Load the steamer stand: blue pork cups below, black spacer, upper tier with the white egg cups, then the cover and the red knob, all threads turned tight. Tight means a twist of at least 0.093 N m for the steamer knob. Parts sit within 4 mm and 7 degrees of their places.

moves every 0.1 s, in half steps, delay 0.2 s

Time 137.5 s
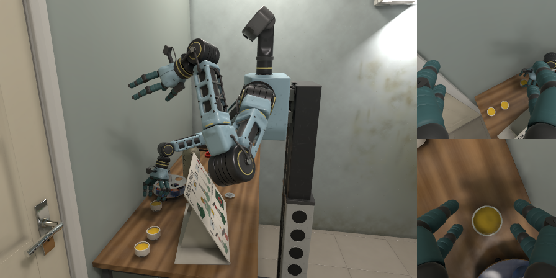C516 R439657543477591465416500555068t519458631i519542631m481541631r481459631e518589595 L458528471426550545559516579112t519566631i519434631m481434631r481566631e516568416

R500536500t500506500i500494500m500494500r500507500
R501522503t500512500i500488500m500488500r500513500
R502514501t500512500i500488500m500488500
Rt500511500i500488500m500489500r500510500
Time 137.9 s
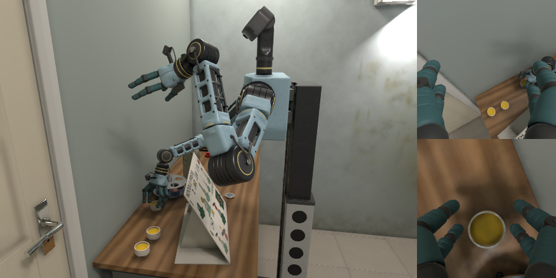C516 R438664542477591464416501555058t519463631i519538631m481537631r481463631e517588590 L457528471426550545559516579112t519566631i519434631m481434631r481566631e516568416

Rt500502500i500496500m500496500r500504500
Rt500502499i500494498m500491498r500509498
Rt500503499i500492498m500487498r500513498
Rt500504499
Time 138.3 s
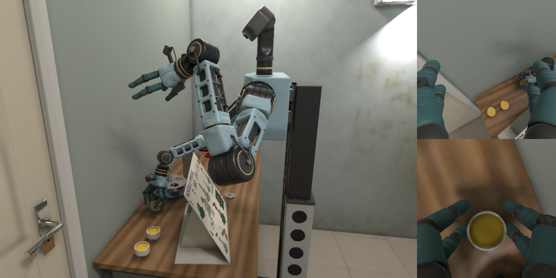C516 R438664542477591464416500555040t519471631i519528631m481533631r481468631e517588590 L458528471426550546559516579112t519566631i519434631m481434631r481566631e516568416

Rm500487498r500513498
hold
hold
R500476504
R498448510500498500500
